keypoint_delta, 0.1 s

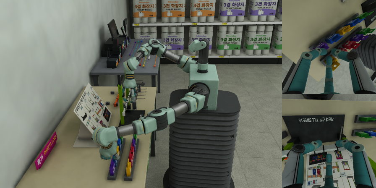R -105 857 1677, -4 98 -18, -60 -17 -78, 44, tips 0 -30 146, 26 15 146, -26 15 146. L -186 920 1157, 5 87 49, 9 -49 87, 15, tips 0 16 146, 13 -7 146, -13 -8 146. Base. Camera 1052, -1 44 90, 100 3 0

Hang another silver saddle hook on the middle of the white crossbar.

R532499553506501511500504503t500500500i500500500m500500500 L500500500501497505500502497t500500500i500500500m500500500 B500500500
